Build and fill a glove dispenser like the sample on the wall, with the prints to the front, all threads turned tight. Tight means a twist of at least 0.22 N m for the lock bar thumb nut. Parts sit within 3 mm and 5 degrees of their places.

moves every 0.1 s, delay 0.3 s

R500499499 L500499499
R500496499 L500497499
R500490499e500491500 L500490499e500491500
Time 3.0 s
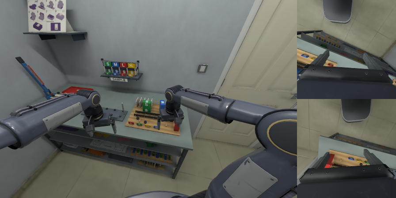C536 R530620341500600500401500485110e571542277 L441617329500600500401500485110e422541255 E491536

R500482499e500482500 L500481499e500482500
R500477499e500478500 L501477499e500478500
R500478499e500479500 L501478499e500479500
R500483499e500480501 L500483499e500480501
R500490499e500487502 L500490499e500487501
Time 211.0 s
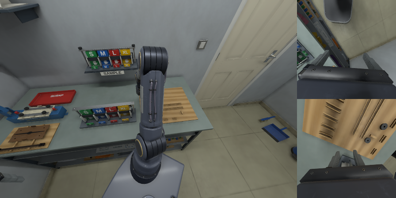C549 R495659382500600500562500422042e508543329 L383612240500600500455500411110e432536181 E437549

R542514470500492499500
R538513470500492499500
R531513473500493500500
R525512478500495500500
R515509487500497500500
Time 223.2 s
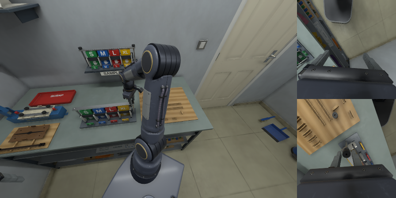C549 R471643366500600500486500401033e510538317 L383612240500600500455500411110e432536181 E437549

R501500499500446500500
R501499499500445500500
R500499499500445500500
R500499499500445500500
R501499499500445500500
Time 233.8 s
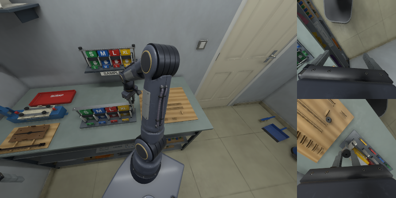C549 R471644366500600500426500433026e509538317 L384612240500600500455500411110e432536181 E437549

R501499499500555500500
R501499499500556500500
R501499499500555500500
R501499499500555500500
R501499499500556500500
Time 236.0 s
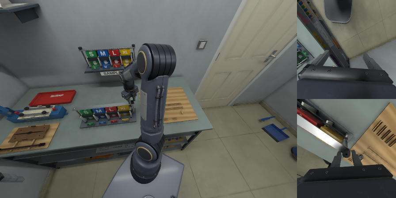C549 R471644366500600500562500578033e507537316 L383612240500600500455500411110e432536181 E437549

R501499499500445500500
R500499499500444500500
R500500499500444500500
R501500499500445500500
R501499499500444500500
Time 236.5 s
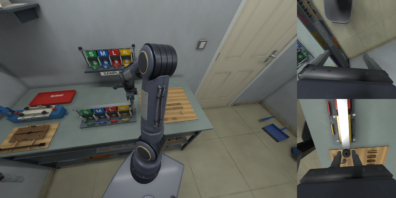C549 R471644366500600500465500594033e508537316 L383612240500600500455500411110e432536181 E437549

R501499499500444500500
R501499499500443500500
R501499499500444500500
R500499499500444500500
R500499499500445500500
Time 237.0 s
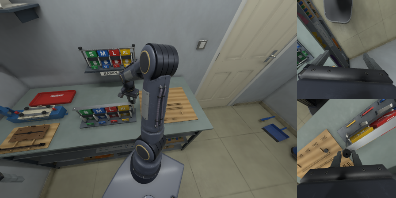C549 R471644366500600500401500517033e509537317 L383612240500600500455500411110e432536181 E437549

R500499500500445500500
R501500500500444500500
R501500499500445500500
R501499499500445500500
R501499499500444500500
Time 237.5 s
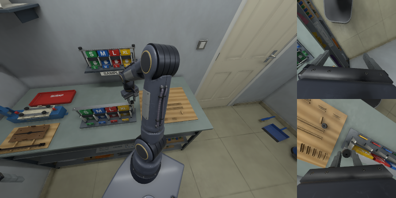C549 R471644366500600500437500422033e509538317 L383612240500600500455500411110e432536181 E437549

R501499499500444500500
R500499499500445500500
R500499499500444500500
R501500499500445500500
R501500499500444500500
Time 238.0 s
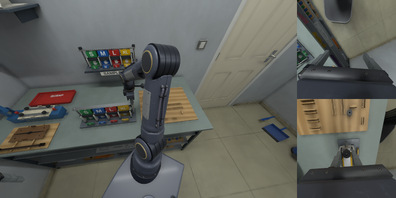C549 R471644366500600500536500407033e510538318 L383612240500600500455500411110e432536181 E437549

R501499499500445500500
R501499499500444500500
R501499499500444501500
R500499499500448501494
R501499499500466500500
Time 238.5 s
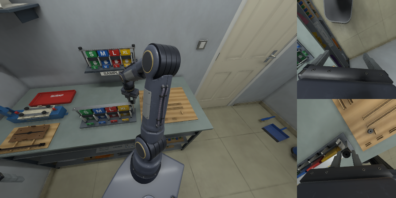C549 R471644366501600500599499484033e510538318 L383612240500600500455500411110e432536181 E437549

R501499499500487500500
hold
R500499499500500500494
hold
R501499500501501500494
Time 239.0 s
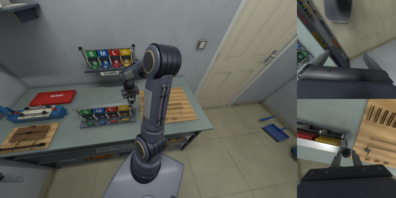C549 R471644366500600499590500544027e511538318 L383612240500600500455500411110e432536181 E437549

hold
R501499500500500500494
hold
hold
R501500500500524500500
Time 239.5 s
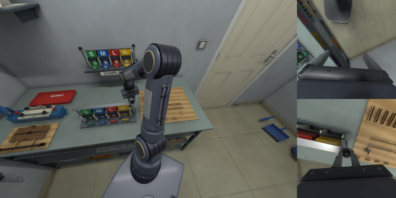C549 R471644366500600500590500544024e511538318 L383612240500600500455500411110e432536181 E437549

R501500500500547500500
R501500500501555500500
R501500500501555500500
R501500500500556500500
R501500500500556500500
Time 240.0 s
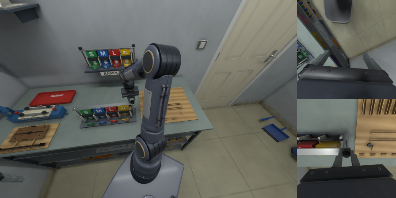C549 R471644366500600499600500501024e510538318 L383612240500600500455500411110e432536181 E437549

R501500500500556500500
R501500500500557500500
R501500500500556499500
R502500499500555499500
R501500499500555500500
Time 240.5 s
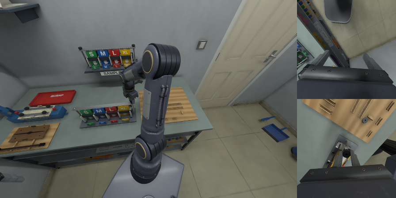C549 R471644366500600500550500414024e510538318 L383612240500600500455500411110e432536181 E437549

R501500499500556500500
R501500499500555500500
R501500499500555500500
R501500499500556500500
R501500499500556500500
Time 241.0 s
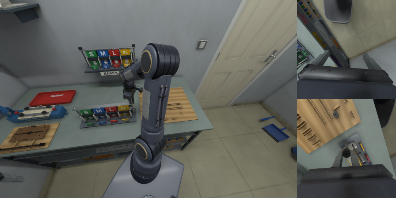C549 R471644366500600500451500413024e509538317 L383612240500600500455500411110e432536181 E437549

R501500499500555500500
R501500499500554500500
R501500499500556500500
R501500499500556499500
R501500499500557500500
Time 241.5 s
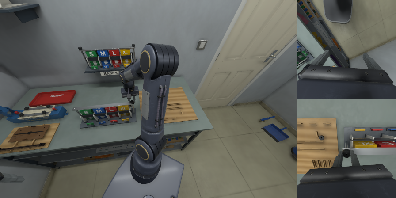C549 R471644366500600500400500499024e508537317 L383612240500600500455500411110e432536181 E437549

R501500499500555500500
R501500499500556500500
R501500499500555500500
R501500499500555500500
R501500499500556500500
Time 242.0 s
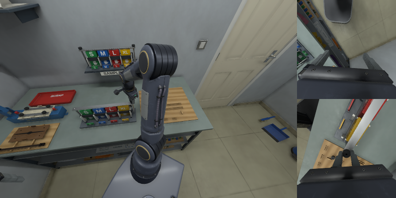C549 R471644366500600500450500587024e507537316 L383612240500600500455500411110e432536181 E437549

R501499499500556500500
R501499499500553500510
R501499499500533500508
R501499499500513500500
hold
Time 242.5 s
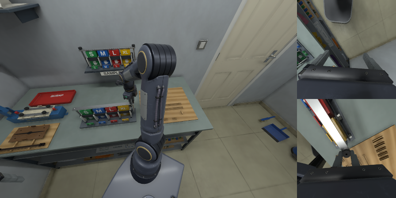C549 R471644366500600500549500587024e506537316 L384612240500600500455500411110e432536181 E437549

hold
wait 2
R501500500500477500500
R501500500500453500500
R501499499500445500500
R501499499500444500500
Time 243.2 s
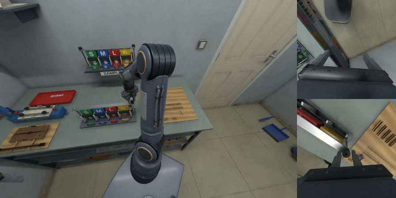C549 R471644366500600500563500578032e506537316 L383612240500600500455500411110e432536181 E437549

R501499499500445500500
R500499499500445501500
R500499499500444500500
R501499499500444500500
R501500499500445500500
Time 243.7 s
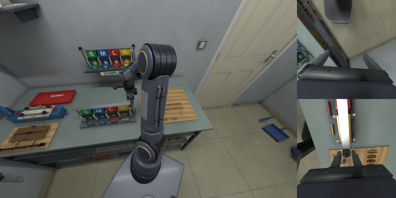C549 R471644366500600500466500594032e508537316 L383612240500600500455500411110e432536181 E437549

R500499499500444500500
R501499499500443500500
R501499500500445500500
R501500499500445500500
R501499499500444500500
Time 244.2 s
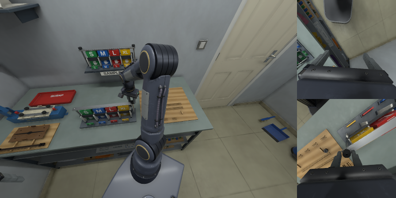C549 R471644366500600500401500516032e509537317 L383612240500600500455500411110e432536181 E437549

R500499499500443500500
R500499500500444500500
R501500499500446500500
R501500499500445500500
R500499499500444500500
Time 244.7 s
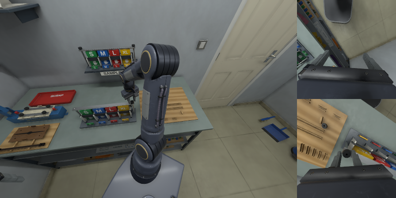C549 R471644366500600500437500422032e509538317 L383612240500600500455500411110e432536181 E437549

R501499499500445500500
R501499499500445500500
R501499499500445500500
R501499499500444500500
R501499499500445501500
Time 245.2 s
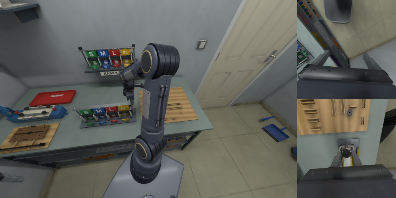C549 R471644366500600500536499407032e510538318 L383612240500600500455500411110e432536181 E437549

R501499499500444501500
R500500499500445500500
R500500499501445500500
R501499499500449500494
R501499499500468500500
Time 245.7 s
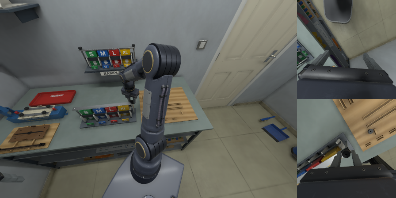C549 R471644366500600500599500485032e510538318 L383612240500600500455500411110e432536181 E437549

R500499500500488500500
R501499499500498500500
R501499499500500501494
R501499499500500500494
R501499499500500500500
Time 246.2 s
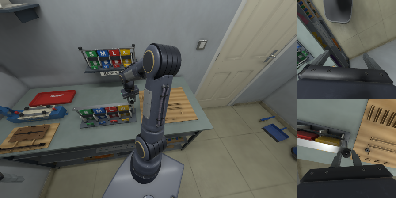C549 R471644366500600500590500544027e511538318 L383612240500600500455500411110e432536181 E437549

R501499499500500500494
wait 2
R501499499500522500500
R501499499500544500500
R501499499500552500500
R501499499500551500500
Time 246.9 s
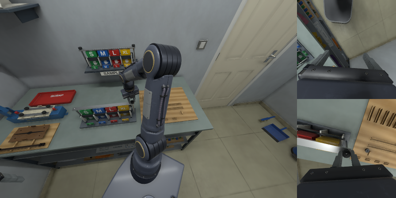C549 R471644366500600500591500541026e511538318 L384612240500600500455500411110e432536181 E437549

R501499499500552500500
R501499499500552500500
R501499499500552500500
R501499499500551500500
R501499499500552500500
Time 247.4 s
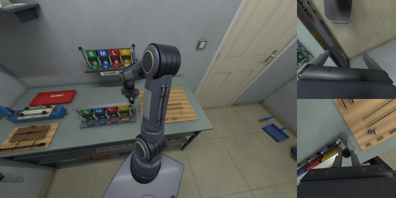C549 R471644366500600500585500448026e510538318 L384612240500600500455500411110e432536181 E437549

R501499499500552500500
R501499499500552500500
R501499499500552500500
R501499499500553500500
R501499499500552500500
